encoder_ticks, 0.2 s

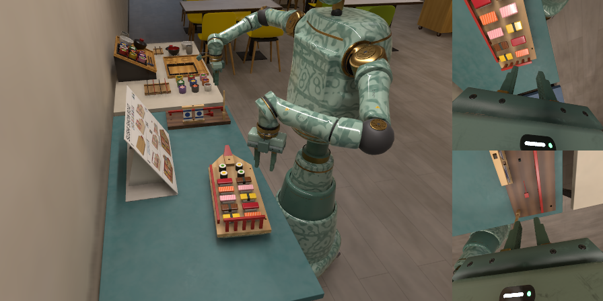R joints 25 87 -45 96 -119 81 -11, 335 -541 991, -1 -1 -100, -5 -100 1, 26. L joints 61 62 -65 117 113 -114 -39, 389 300 1058, 0 1 -100, -79 61 1, 39. Torso joints 458. Base. Camera 754 1094 1713, -23 -79 -57, -96 27 1
2328,3035,1538,3141,688,2968,1924,26,2739,2755,1305,3378,3332,751,1605,39,458,0,0,2048

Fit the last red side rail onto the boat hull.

2339,3013,1542,3086,684,2984,1875,26,2739,2755,1304,3377,3332,750,1606,39,458,0,0,2048
